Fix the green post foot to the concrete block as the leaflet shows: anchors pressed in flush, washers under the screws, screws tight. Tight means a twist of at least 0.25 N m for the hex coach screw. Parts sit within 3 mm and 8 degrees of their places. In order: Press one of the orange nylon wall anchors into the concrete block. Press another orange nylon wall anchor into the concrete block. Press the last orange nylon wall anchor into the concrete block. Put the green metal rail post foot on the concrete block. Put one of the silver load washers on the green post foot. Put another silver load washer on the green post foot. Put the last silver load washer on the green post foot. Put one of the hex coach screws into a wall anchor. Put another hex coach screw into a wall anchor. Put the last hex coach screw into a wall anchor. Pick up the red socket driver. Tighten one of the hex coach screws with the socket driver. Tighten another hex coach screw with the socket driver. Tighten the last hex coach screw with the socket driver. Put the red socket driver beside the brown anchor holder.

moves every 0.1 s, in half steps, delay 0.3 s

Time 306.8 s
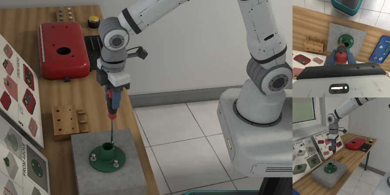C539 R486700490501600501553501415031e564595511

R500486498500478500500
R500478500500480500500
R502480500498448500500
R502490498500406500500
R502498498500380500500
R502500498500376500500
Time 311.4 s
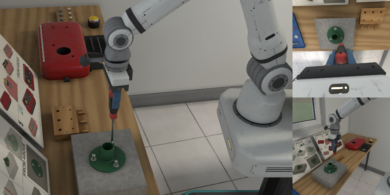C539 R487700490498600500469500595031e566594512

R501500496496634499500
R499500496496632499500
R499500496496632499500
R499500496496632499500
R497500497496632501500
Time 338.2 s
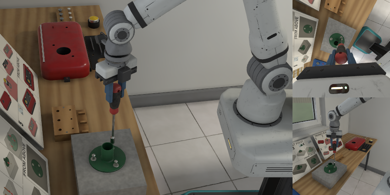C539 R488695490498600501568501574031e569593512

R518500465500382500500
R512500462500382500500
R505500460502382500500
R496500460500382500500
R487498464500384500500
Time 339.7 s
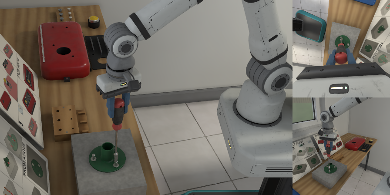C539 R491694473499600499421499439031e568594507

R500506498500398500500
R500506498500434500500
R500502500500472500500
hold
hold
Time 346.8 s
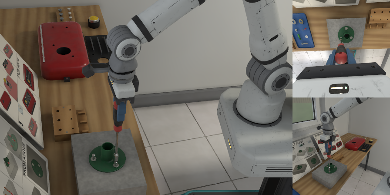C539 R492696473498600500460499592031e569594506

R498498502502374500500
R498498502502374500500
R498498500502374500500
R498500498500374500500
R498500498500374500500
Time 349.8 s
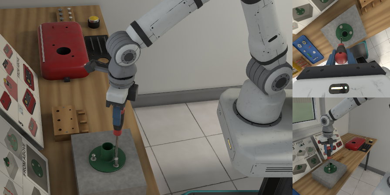C539 R492699472498600500520500598031e567595506

R498500500500634500500
R498500500500634500500
R498500500500632500500
R500498502500632500500
R500498502500624500500
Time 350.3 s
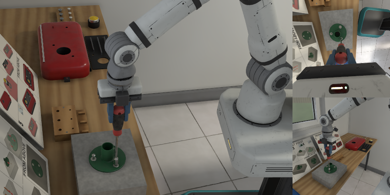C539 R491700472499600501599501515031e566595505

R500498500500584500500
R500498500500540500500
hold
hold
R500498500500490500500
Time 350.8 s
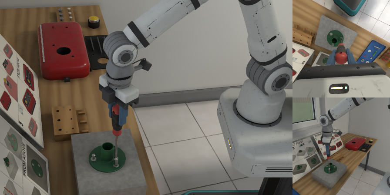C539 R491700472500600501567501426031e566595505

R500496500502478500500
R500486500502480500500
R500478500500482500500
R502480500500450500500
R502492500500408500500
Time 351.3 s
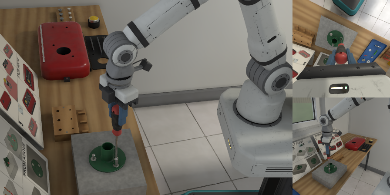C539 R491699472500600501569501428031e566595505

R502500498502384500500
R502500500500380500500
R504498501500380500500
R502498500500380500500
R502498500500378500500
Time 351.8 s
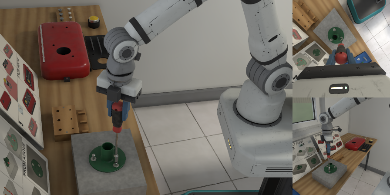C539 R491697472499600501597501476031e567595505

R502498500500378500500
R502498502502378500500
R502500502502380500500
R502500502502380500500
R500500502500380500500
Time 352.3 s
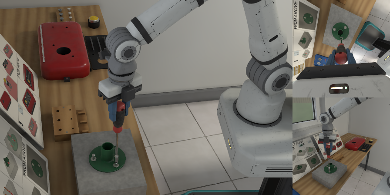C539 R492696472498600500569501573031e568594506

R500498502500378500500
R500498502502378500500
R500498502502380500500
R500498502502380500500
R500500502500378500500
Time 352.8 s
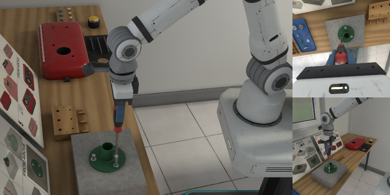C539 R492696473498600499471500596031e569594506

R498500502500378500500
R498502500502380500500
R498504500502388500500
R500512500500426500500
R500518500500470500500
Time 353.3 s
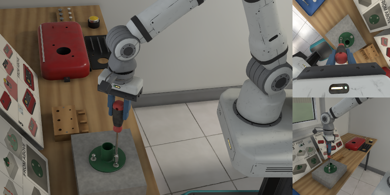C539 R491696473499600499402499522031e568594507

R500514500500504500500
R500506500500526500500
R502500502500564500500
R502498500500598500500
R502498500500620500500
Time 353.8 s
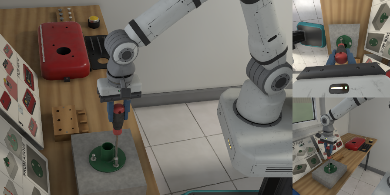C539 R491700473499600499404499471031e567595506

R502498500500626500500
R502498500500628500500
R502498500500628500500
R502498500500628502500
R502498500500626502500
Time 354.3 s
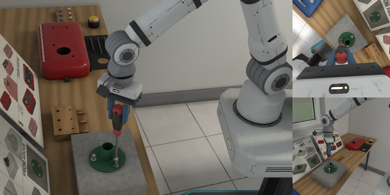C539 R491700473499600499411499546031e567595506

R502498498500626500500
R502498498500628500500
R500498498500628500500
R500498500500628500500
R500498500500628500500
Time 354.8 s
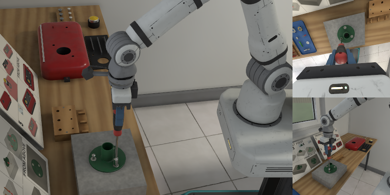C539 R492700473498600500497500600031e567595506

R500498500500628502500
R500498500500626502500
R500498500500626500500
R498498500500628500500
R498498500500628500500
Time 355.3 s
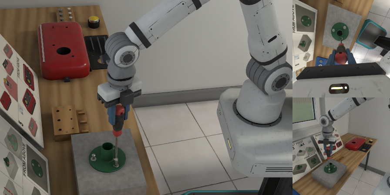C539 R491700472499600501586501551031e567595505

R500498500500628500500
R500498502500620500500
R500498502500580500500
R500498500500536500500
hold
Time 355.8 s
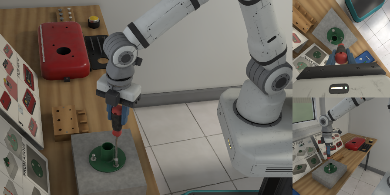C539 R491700472500600501591501459031e566595505

hold
hold
R500498500500490500500
R500496500500476500500
R500486500500478500500
R502476500500482500500
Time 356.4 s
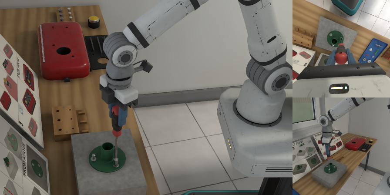C539 R491700472500600501565501424031e566595505

R502480500500450500500
R502492498500406500500
R502500498502380500500
R502500500502374500500
R504498501500374500500
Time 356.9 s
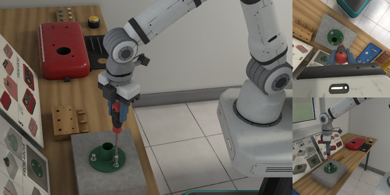C539 R491697472500600501581501442031e567595506

R502500500500374500500
R502500502500374500500
R502498502500374500500
R502498502500374500500
R502498502502374500500
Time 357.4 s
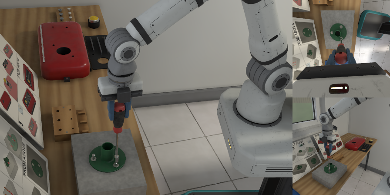C539 R492697472499600501594501533031e568594506

R502500502502374500500
R500498502502374500500
R500498502500374500500
R500498502500374500500
R500500502502376500500
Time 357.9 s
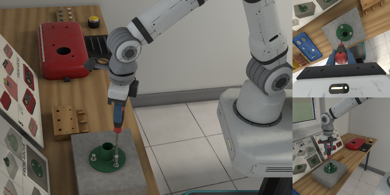C539 R492697473498600500513500599031e569594506

R500500502502376500500
R498500500502374500500
R498498500500374500500
R498498500500374500500
R498498500500374500500
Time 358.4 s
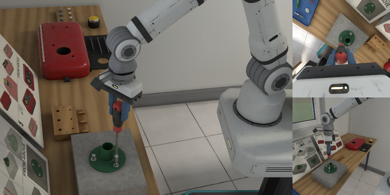C539 R492697473498600499412499548031e568594507

R498498500502374500500
R498500500502374500500
R498502500500374500500
R500506498500382500500
R500512500500422500500
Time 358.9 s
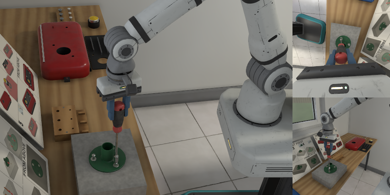C539 R491697473500600499412499453031e567594506

R500518500
R500514500500506500500
R500506500500528500500
R502498500500566500500
R502498502500602500500
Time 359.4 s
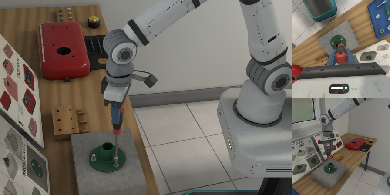C539 R491699473500600500481500402031e566595506

R502498502500624500500
R502498502500632500500
R502498502500632500500
R502498502500632500500
R502498502500632500500
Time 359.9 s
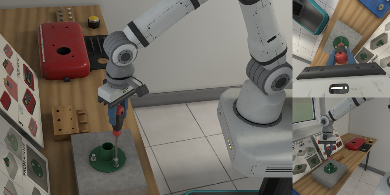C539 R491700473500600499428499431031e566595506

R503498503500632500500
R504498501500632502500
R504498501500634502500
R502498500500634500500
R502498500500632500500
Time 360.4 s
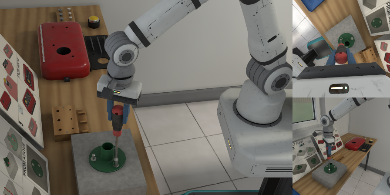C539 R491700473499600499406499533031e566595506

R502498498500632500500
R502498498500632500500
R502498498500632500500
R500498498500632500500
R500498498500634500500
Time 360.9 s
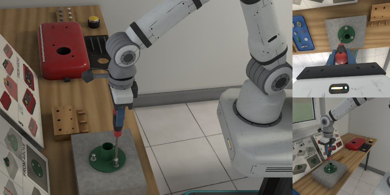C539 R492700473498600500487500599031e567595506

R500498500500634500500
R500498500500632500500
R500498500500632500500
R500498500500632500500
R500498500500632500500
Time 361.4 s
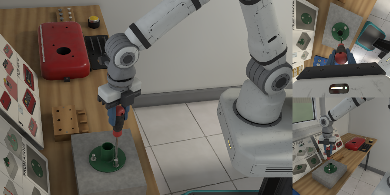C539 R491701472499600501583500556031e566595505

R498498500500632500500
R498498502500626500500
R500498502500584500500
R500498500500538500500
hold
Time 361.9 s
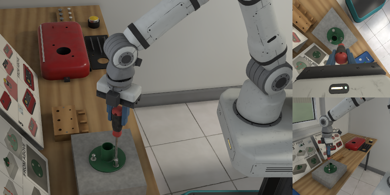C539 R491701472500600501587501451031e566596505

hold
hold
R500498500500490500500
R500496500500476500500
R500486500500478500500
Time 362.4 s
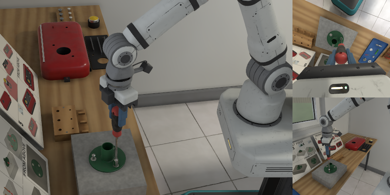C539 R491701472500600501565501424031e565596505

R502476500500482500500
R502480500500452500500
R502492500500410502500
R502500498502384500500
R502500498502380500500
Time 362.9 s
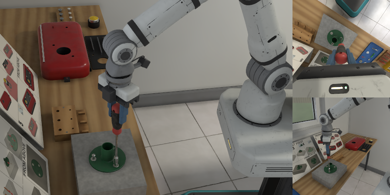C539 R491698472500600501576501435031e566595505

R502498500500380500500
R502498502500380500500
R503498503500378500500
R504500501502378500500
R502500502502380500500
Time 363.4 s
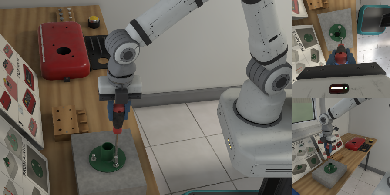C539 R491697472498600501598501518031e568595505

R500498502502380500500
R500498502500380498500
R502498502500378498500
R500500502500378500500
R500498502500378500500
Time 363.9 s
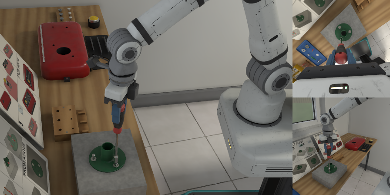C539 R492697473497600500523500597031e568594506

R500498502502380500500
R500498502502380500500
R500500500500378500500
R498500500500378500500
R498502502500380500500
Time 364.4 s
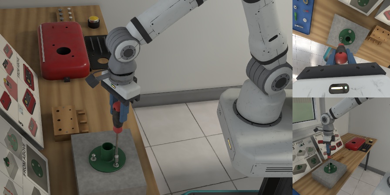C539 R492697473498600500426499568031e568594506

R498504502500388500500
R500512500500426500500
R500518500
R500514500500504502500
R500506500500528500500
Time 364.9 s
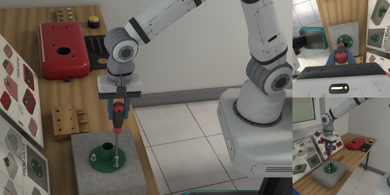C539 R491698473500600499404500474031e567595506

R502500500500564500500
R502500500500598500500
R502500500500618500500
R502500500500626500500
R502500500500628500500
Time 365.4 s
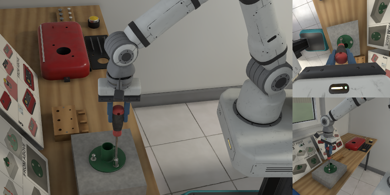C539 R491701473499600499400499496031e566595506

R502500500500628500500
R502500500500628500500
R502500500500628500500
R502500498500628500500
R502500498500628500500
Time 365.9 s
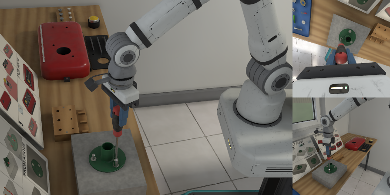C539 R492701473498600499446500584031e567595506

R500500498500628500500
R500500500500628500500
R500500500500628500500
R500500500500628502500
R500500500500628502500
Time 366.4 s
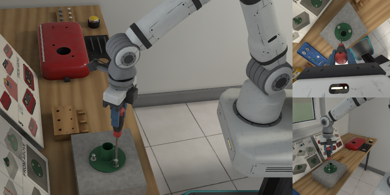C539 R492701472498600501539500592031e567595505

R500500500500626500500
R498500500500626500500
R498500500500628500500
R498500500500628500500
R500500502500620500500
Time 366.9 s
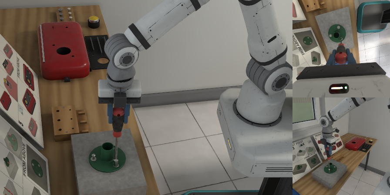C539 R491701472499600501600501501031e566595505

R500498502500580500500
R500498500500538500500
hold
R500498500502508500500
hold
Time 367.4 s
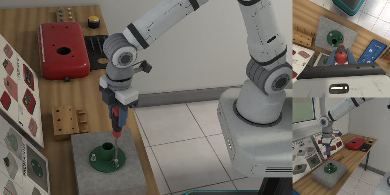C539 R491701472500600501566500425031e565596505

hold
hold
R500498500500490500500
R500496500500478500500
R500486500500480500500
R500478500502482500500
